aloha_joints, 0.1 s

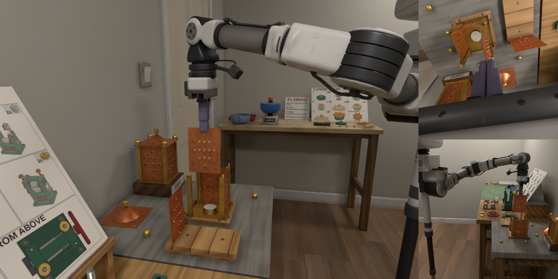R joints -64 103 77 94 -104 -102 -34, 738 133 1061, 0 0 -100, -1 100 0, 0. Torso joints 635. Base. Camera 557 794 1188, 24 -94 -23, -97 -24 -2
[-1.111, 1.793, 1.341, 1.644, -1.812, -1.776, -0.592, 0.00, 0.635, 0.000, 0.000, 0.000]

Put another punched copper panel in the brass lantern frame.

[-1.114, 1.781, 1.348, 1.656, -1.802, -1.768, -0.597, 0.00, 0.635, 0.000, 0.000, 0.000]
